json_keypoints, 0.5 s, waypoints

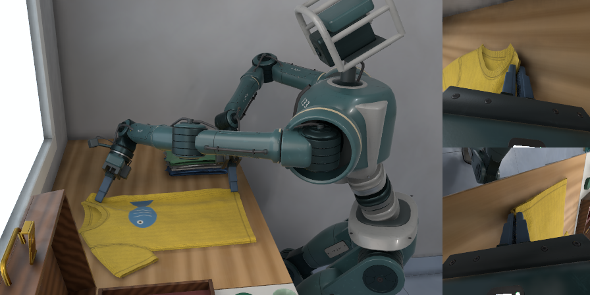R 308 59 31, -32 56 -77, -38 67 64, 3. L 639 252 26, 14 67 -73, 40 -71 -57, 5. Base. Camera -99 1280 716, 32 -86 -40, -94 -35 2
{"right": {"points": [347.1, -7.4, 122.9, 312.8, 51.4, 23.5, 304.0, 67.0, 38.5]}, "left": {"points": [622.7, 171.8, 114.3, 644.1, 242.8, 19.1, 634.2, 260.6, 33.4]}, "base": [0.0, 0.0, 0.000]}

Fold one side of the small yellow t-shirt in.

{"right": {"points": [347.0, -7.1, 123.3, 312.2, 52.4, 24.6, 304.4, 66.2, 37.8]}, "left": {"points": [622.5, 172.4, 114.7, 644.6, 242.7, 19.0, 633.9, 261.9, 34.4]}, "base": [0.0, -0.1, 0.000]}
